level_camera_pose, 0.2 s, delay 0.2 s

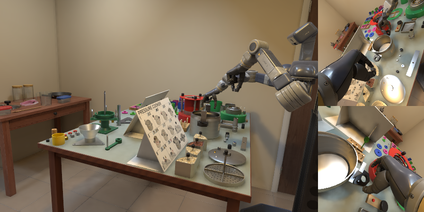R 377 323 1554, -3 100 -3, -94 -2 33, 49, tips 14 3 124, 15 90 126, 7 43 74, -10 40 66, -22 39 60. L 410 137 1143, 0 100 0, 51 0 -86, 2, tips 16 -35 125, 16 -59 126, 7 -45 63, -10 -43 56, -22 -42 51. Base. Camera 493, 1 21 98, 100 -4 0
R594581639497600497406498533049t500500500i500500500m500500500r500500500l500500500 L602534536500600500551500414002t500500500i500500500m500500500r500500500l500500500 B500500500

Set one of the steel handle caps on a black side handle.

R592574630498600498406498533032t500512500i500489500 L601531537500600500551500414000t500486496i503515495m500500501r500501500l501501501
